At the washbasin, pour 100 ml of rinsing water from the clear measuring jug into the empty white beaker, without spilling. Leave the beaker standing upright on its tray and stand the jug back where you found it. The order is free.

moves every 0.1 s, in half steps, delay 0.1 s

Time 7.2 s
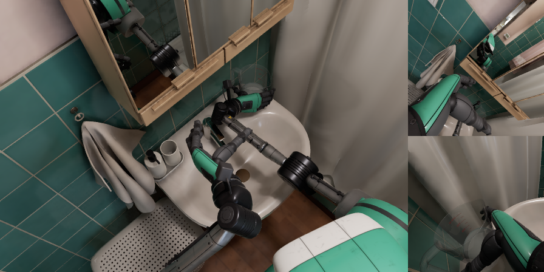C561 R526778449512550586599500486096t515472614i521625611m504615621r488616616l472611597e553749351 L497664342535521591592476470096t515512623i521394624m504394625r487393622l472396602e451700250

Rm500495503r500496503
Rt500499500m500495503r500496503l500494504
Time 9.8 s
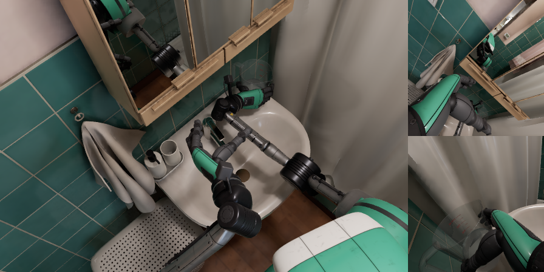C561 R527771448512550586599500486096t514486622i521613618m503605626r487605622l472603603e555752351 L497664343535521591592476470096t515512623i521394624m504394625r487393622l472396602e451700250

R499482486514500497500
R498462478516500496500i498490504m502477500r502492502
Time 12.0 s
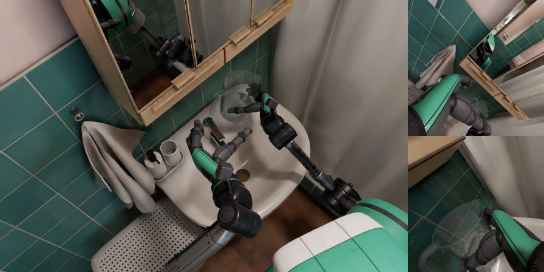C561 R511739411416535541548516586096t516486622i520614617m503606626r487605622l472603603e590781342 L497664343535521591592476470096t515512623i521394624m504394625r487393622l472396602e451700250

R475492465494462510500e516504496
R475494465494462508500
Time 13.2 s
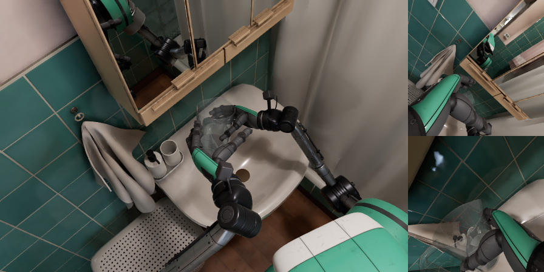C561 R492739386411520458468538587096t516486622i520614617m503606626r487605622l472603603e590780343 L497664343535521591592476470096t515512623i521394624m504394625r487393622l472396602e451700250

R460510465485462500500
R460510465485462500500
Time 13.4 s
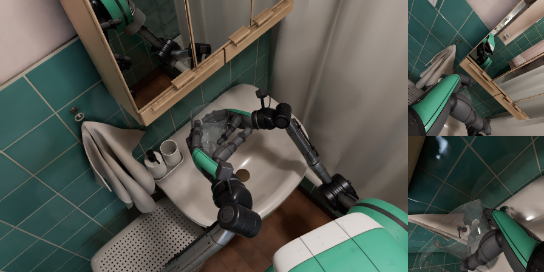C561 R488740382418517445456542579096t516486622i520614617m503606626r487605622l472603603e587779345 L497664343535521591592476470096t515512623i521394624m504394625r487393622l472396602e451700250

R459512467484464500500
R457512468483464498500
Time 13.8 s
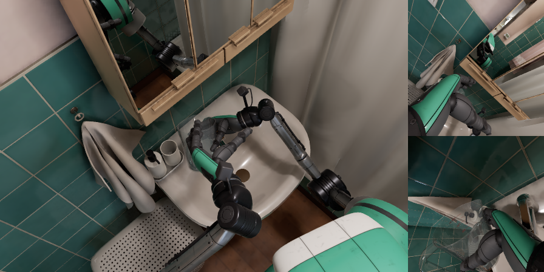C561 R479743374436510424437550559096t516486622i520614617m503606626r487605622l472603603e579775347 L497664343535521591592476470096t515512623i521394624m504394625r487393622l472396602e451700250

R460518471482466494500
R459520475483466492500e462458522
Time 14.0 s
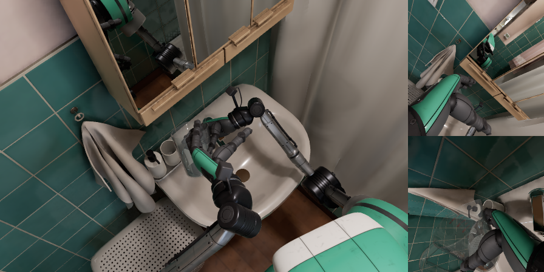C561 R476745370447506416431555547096t515486622i521615617m503606626r487605622l472603603e574771348 L497664343535521591592476470096t515512623i521394624m504394625r487393622l472396602e451700250

R460522481483468492500e468450527
R468522489483474490500e471448526
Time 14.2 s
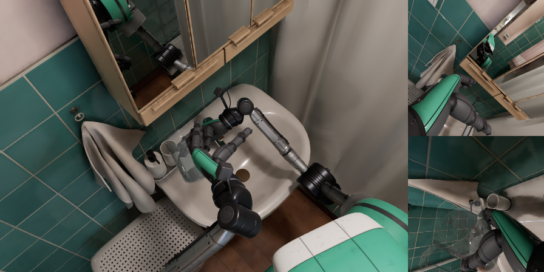C561 R471747368458502409428560535096t515486622i521615617m503606626r487605622l472603603e570767350 L497664342535521591592476470096t515512623i521394624m504394625r487393622l472396602e451700250

R476520494485480489500e469454516
R483516498487488491500e473466509
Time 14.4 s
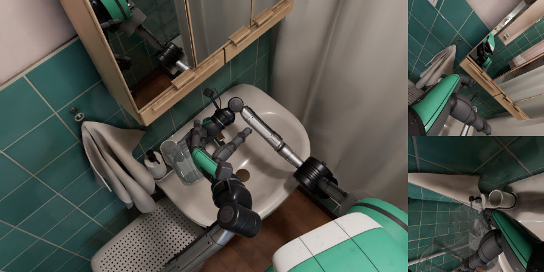C561 R469750366466497406427564524096t515487622i521615617m503606626r487605622l472603603e566762353 L497664343535521591592476470096t515512623i521394624m504394625r487393622l472396602e451700250

R488514501490494492500
R492510502492498494500
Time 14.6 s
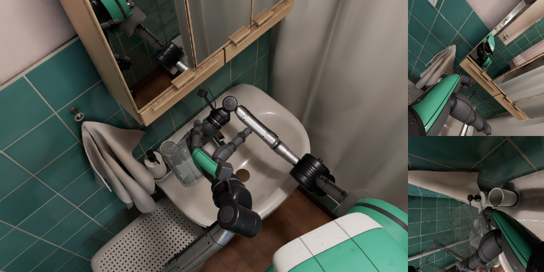C561 R467752366470494405428567518096t515487622i521615617m503606626r487605622l472603603e563758354 L497664343535521591592476470096t515512623i521394624m504394625r487393622l472396602e451700250

hold
hold
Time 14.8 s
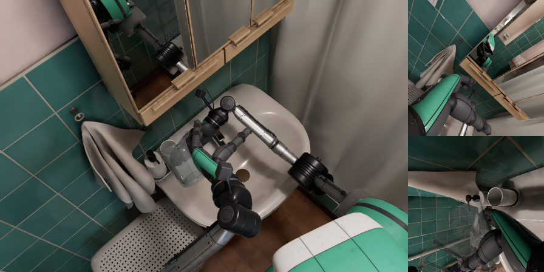C561 R466753367471492405429569516096t515487622i521615617m503606626r487605622l472603603e562756354 L497664343535521591592476470096t515512623i521394624m504394625r487393622l472396602e451700250

R502498500500502500500t497519502i499491504
hold
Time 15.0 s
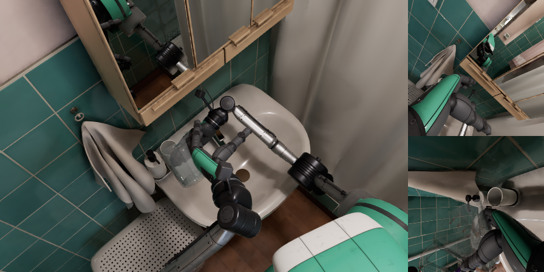C561 R466753367470492405430569516096t515487622i521615617m503606626r487605622l472603603e562756354 L497664343535521591592476470096t515512623i521394624m504394625r487393622l472396602e451700250

hold
hold
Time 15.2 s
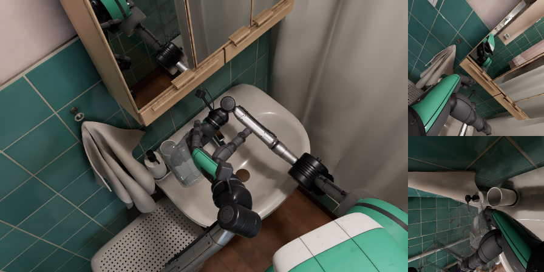C561 R466753367470492405430569517096t515487622i520616617m503606626r487605622l472603603e562757354 L497664343535521591592476470096t515512623i521394624m504394625r487393622l472396602e451700250

hold
R501496498
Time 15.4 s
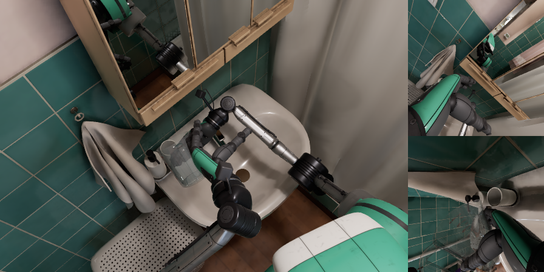C561 R466753367470492405430569517096t515487622i520616617m503606626r487605622l472603603e562757354 L497664343535521591592476470096t515512623i521394624m504394625r487393622l472396602e451700250

hold
hold
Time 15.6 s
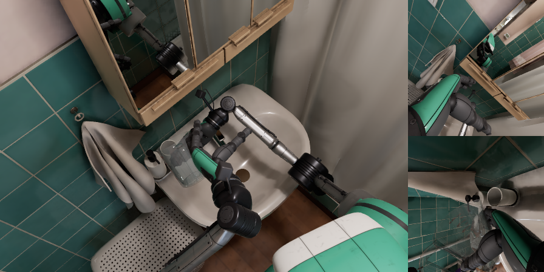C561 R466753367470492405430569517096t515487622i520616617m503606626r487605622l472603603e562757354 L497664343535521591592476470096t515512623i521394624m504394625r487393622l472396602e451700250

hold
hold
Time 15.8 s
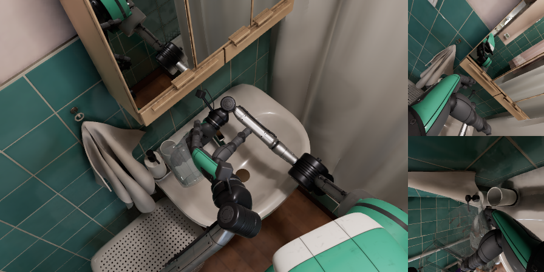C561 R467753367470492405430569517096t515487622i520616617m503606626r487605622l472603603e562757354 L497664343535521591592476470096t515512623i521394624m504394625r487393622l472396602e451700250

hold
hold
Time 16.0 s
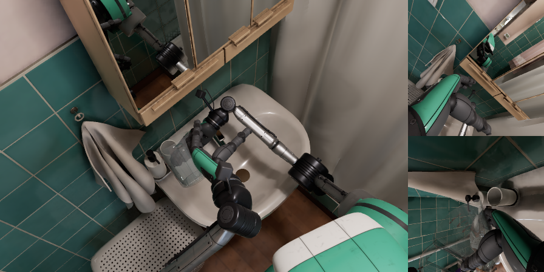C561 R466753367470492405430569517096t515487622i520616617m503606626r487605622l472603603e562757354 L497664343535521591592476470096t515512623i521394624m504394625r487393622l472396602e451700250

hold
R500498498496498499500
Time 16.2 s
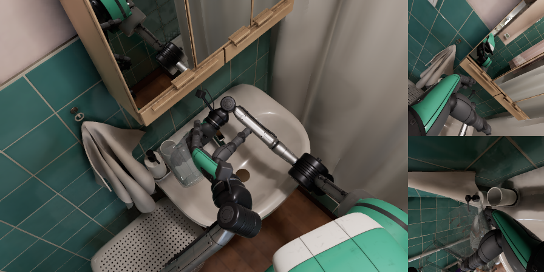C561 R467753367470492405430569517096t515487622i520616617m503606626r487605622l472603603e562757354 L497664343535521591592476470096t515512623i521394624m504394625r487393622l472396602e451700250

R500498498493498498500
R500496498491498496500
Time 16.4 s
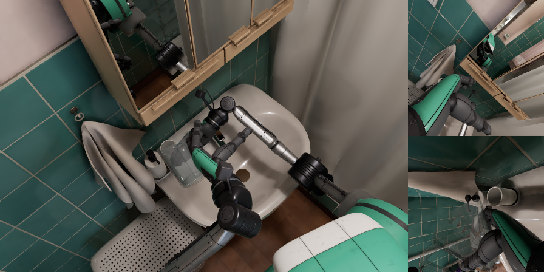C561 R466753367470491405430570515096t515487622i520616617m503606626r487605622l472603603e562757354 L497664343535521591592476470096t515512623i521394624m504394625r487393622l472396602e451700250

R501496498490496494500
R499498496488496495500
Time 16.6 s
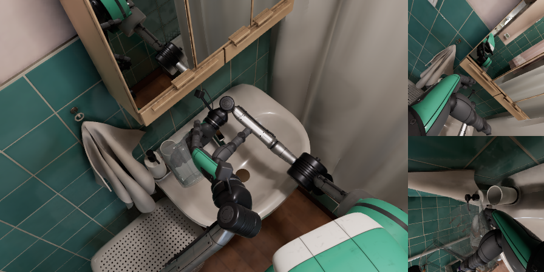C561 R466753366471488405431571512096t515487622i520616617m503606626r487605622l472603603e561756353 L497664343535521591592476470096t515512623i521394624m504394625r487393622l472396602e451700250

R500498498488498495500
R500498500488500493500
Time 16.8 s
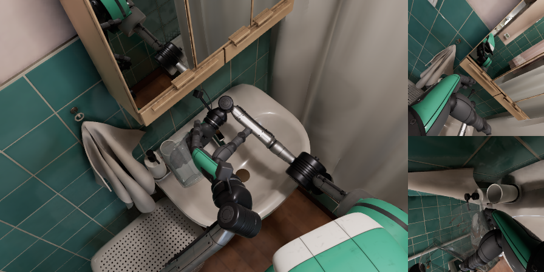C561 R466753366472485405432573508096t515487622i520616617m503606626r487605622l472603603e560755353 L497664343535521591592476470096t515512623i521394624m504394625r487393622l472396602e451700250

R500498500488500493500
R500498500490500494500
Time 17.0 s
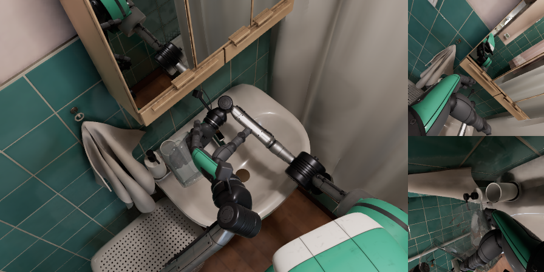C561 R466753366471482406434575505096t515487622i520616617m503606626r487605622l472603603e559754353 L497664343535521591592476470096t515512623i521394624m504394625r487393622l472396602e451700250

R500496500495500495500
R500496500497500497500
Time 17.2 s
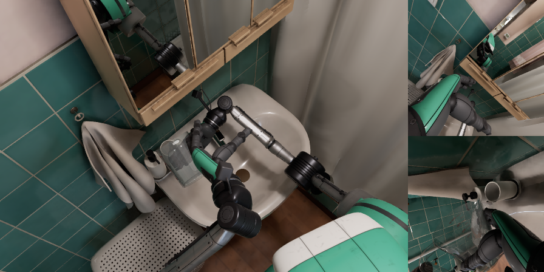C561 R466753367471479407436577503096t515487622i520616617m503606626r487605622l472603603e559754353 L497664343535521591592476470096t515512623i521394624m504394625r487393622l472396602e451700250

R500496498497500497500
R500496500
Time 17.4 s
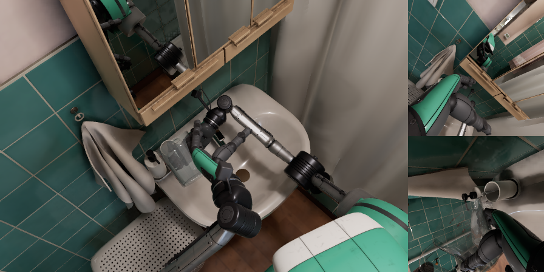C561 R466753367471479407437577502096t515487622i520616617m503606626r487605622l472603603e559753353 L497664343535521591592476470096t515512623i521394624m504394625r487393622l472396602e451700250

R500496500498500499500t497519502i500491503
hold
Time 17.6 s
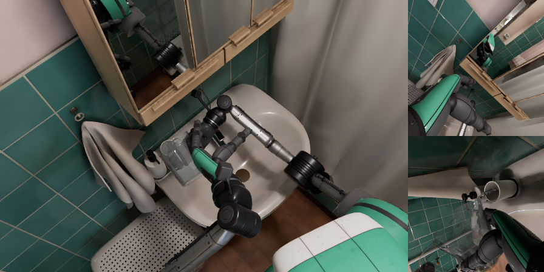C561 R466752367471479407437578502096t515487622i520616617m503606626r487605622l472603603e558753354 L497664343535521591592476470096t515512623i521394624m504394625r487393622l472396602e451700250

hold
R500498500498500500500
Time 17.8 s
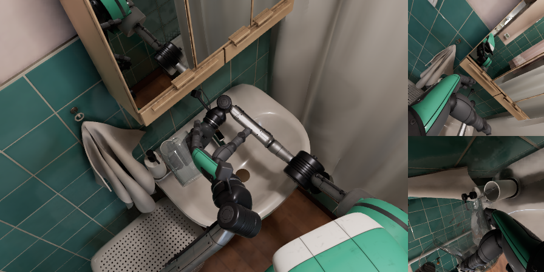C561 R466752367471478407437578501096t516487622i520615617m504606626r487605622l472603603e558753354 L497664343535521591592476470096t515512623i521394624m504394625r487393622l472396602e451700250

hold
hold
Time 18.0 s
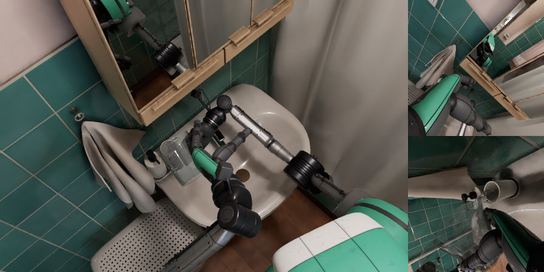C561 R466752367471477407437578501096t516487622i520615617m504606626r487605622l472603603e558752354 L497664343535521591592476470096t515512623i521394624m504394625r487393622l472396602e451700250

R501496498500500498500
hold
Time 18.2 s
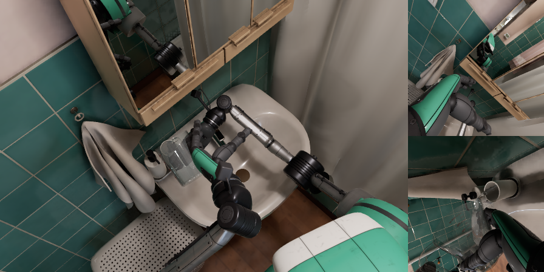C561 R466752367471477407437578501096t516487622i520615617m504606626r487605622l472603603e558752353 L497664343535521591592476470096t515512623i521394624m504394625r487393622l472396602e451700250

R502496500498500499500
hold
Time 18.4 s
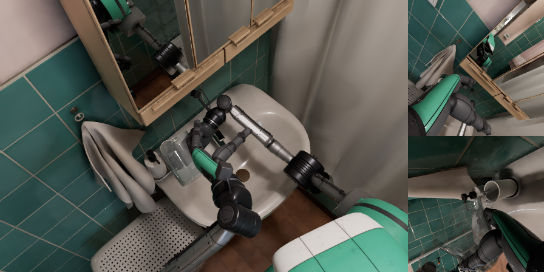C561 R466752367471477407438579501096t516487622i520615617m504606626r487605622l472603603e558752354 L497664343535521591592476470096t515512623i521394624m504394625r487393622l472396602e451700250

hold
hold
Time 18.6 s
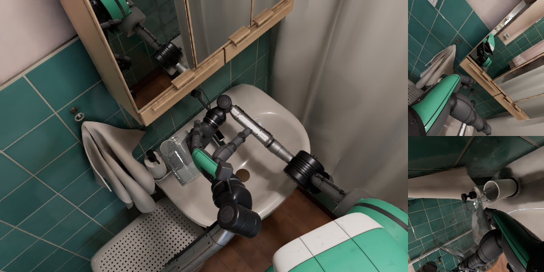C561 R466752367470477407438579500096t516487622i520615617m504606626r487605622l472603603e558752354 L497664343535521591592476470096t515512623i521394624m504394625r487393622l472396602e451700250

R500498498498500499500
hold
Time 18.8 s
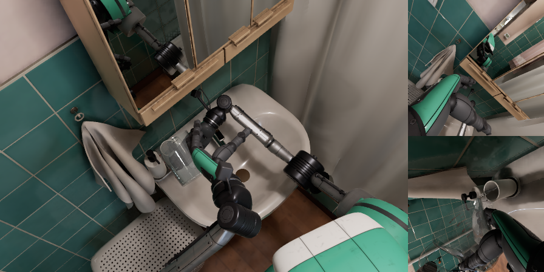C561 R466752367470477407438579500096t516487622i520615617m504606626r487605622l472603603e558752354 L497664343535521591592476470096t515512623i521394624m504394625r487393622l472396602e451700250

R500496500
hold
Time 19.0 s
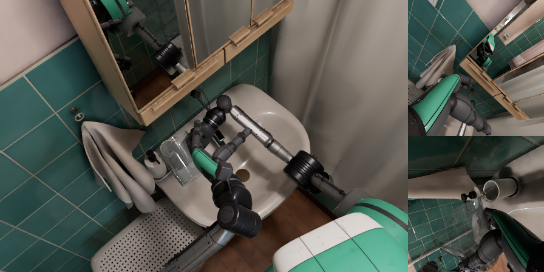C561 R466752367470476408439579499096t516487622i520615617m504606626r487605622l472603603e558752353 L497664343535521591592476470096t515512623i521394624m504394625r487393622l472396602e451700250

R500496500498500499500i501493504
hold
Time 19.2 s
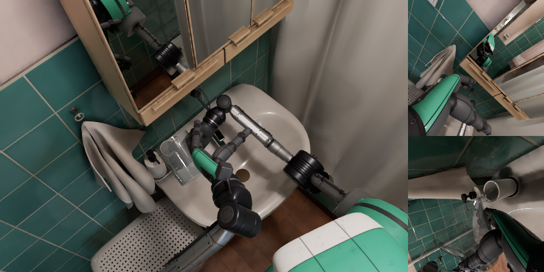C561 R466752367470476408439579499096t516487622i520615617m504606626r487605622l472603603e558752354 L497664343535521591592476470096t515512623i521394624m504394625r487393622l472396602e451700250

R500496498498500499500
hold
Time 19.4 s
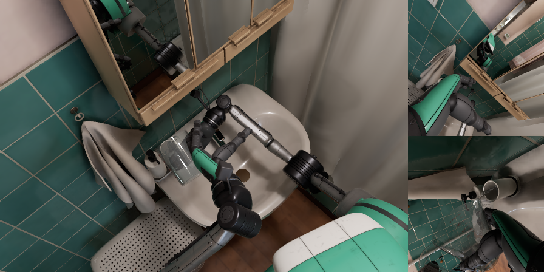C561 R466752367470475408439579498096t516487622i521617616m504606626r487605622l472603603e557751354 L497664343535521591592476470096t515512623i521394624m504394625r487393622l472396602e451700250

hold
R500496500498500499500
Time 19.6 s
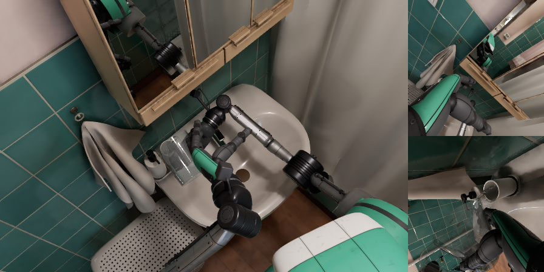C561 R465752367470475408440580498096t516487622i521617616m504606626r487605622l472603603e557751354 L497664343535521591592476470096t515512623i521394624m504394625r487393622l472396602e451700250

hold
R500496500498500499500
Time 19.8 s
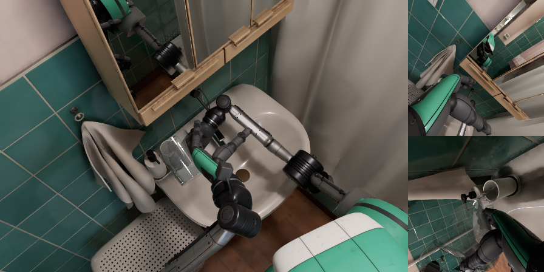C561 R465752367470474408440580497096t516487622i521617616m504606626r487605622l472603603e557751354 L497664343535521591592476470096t515512623i521394624m504394625r487393622l472396602e451700250

R502498500498500499500
R502496500
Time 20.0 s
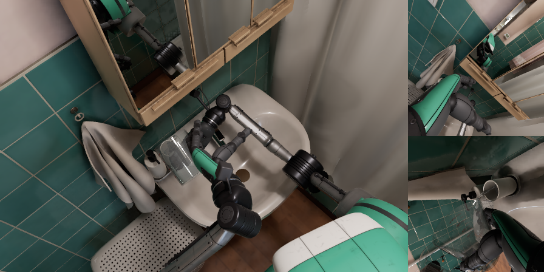C561 R465752367470474408440580497096t516487622i521617616m504606626r487605622l472603603e557751354 L497664343535521591592476470096t515512623i521394624m504394625r487393622l472396602e451700250

hold
R501498498502500501500
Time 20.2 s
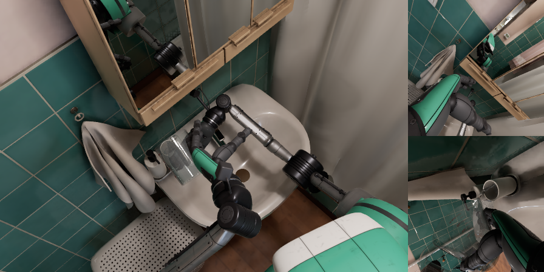C561 R466751367470473409441580496096t516487622i521617616m504606626r487605622l472603603e557751354 L497664343535521591592476470096t515512623i521394624m504394625r487393622l472396602e451700250

R501502498507500504500
R503504495513500509500
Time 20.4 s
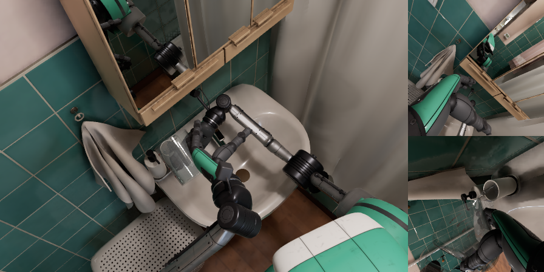C561 R466752367470474408440580497096t516487622i521617616m504606626r487605622l472603603e557751354 L497664343535521591592476470096t515512623i521394624m504394625r487393622l472396602e451700250

R505502495516500513500
R505500495517500512500
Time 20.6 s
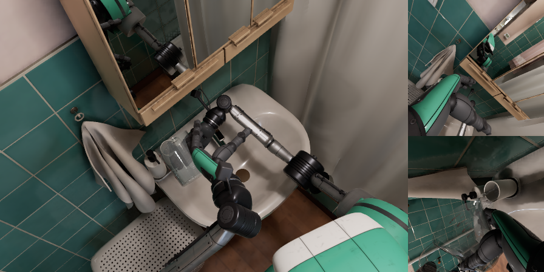C561 R466752367471478407437578501096t516487622i521617616m504606626r487605622l472603603e558752353 L497664343535521591592476470096t515512623i521394624m504394625r487393622l472396602e451700250

R503496495517500510500
R501494496513500509500
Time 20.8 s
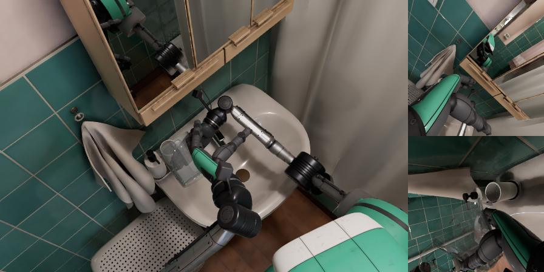C561 R466753366472483406434575506096t516487622i521617616m504606626r487605622l472603603e559754353 L497664343535521591592476470096t515512623i521394624m504394625r487393622l472396602e451700250

R501496498508500506500
hold
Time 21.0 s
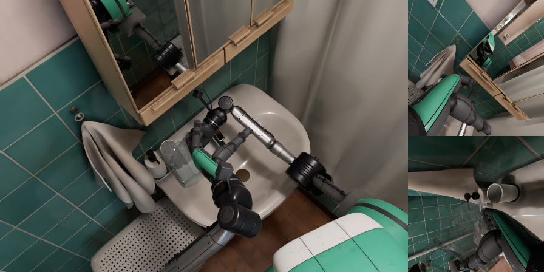C561 R466752366472486405432572509096t516487622i521617617m504606626r487605622l472603603e560755353 L497664343535521591592476470096t515512623i521394624m504394625r487393622l472396602e451700250

hold
hold
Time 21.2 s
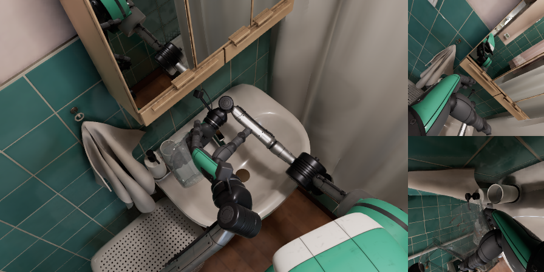C561 R466752366472487405431572510096t516487622i521617617m504606626r487605622l472603603e560755353 L497664343535521591592476470096t515512623i521394624m504394625r487393622l472396602e451700250

hold
hold
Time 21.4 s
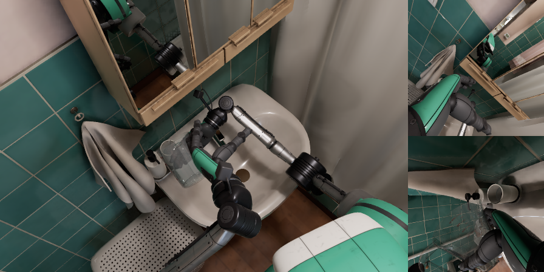C561 R466753366472487405431572510096t516487622i521617617m504606626r487605622l472603603e560755353 L497664343535521591592476470096t515512623i521394624m504394625r487393622l472396602e451700250

hold
hold
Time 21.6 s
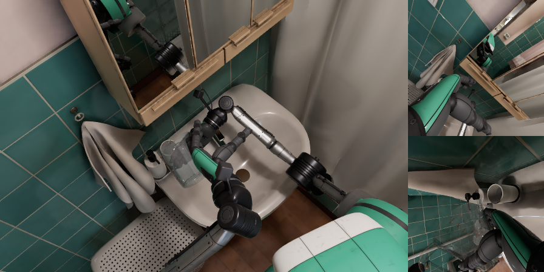C561 R466752366472487405431572510096t516487622i521617617m504606626r487605622l472603603e560755353 L497664343535521591592476470096t515512623i521394624m504394625r487393622l472396602e451700250

hold
hold
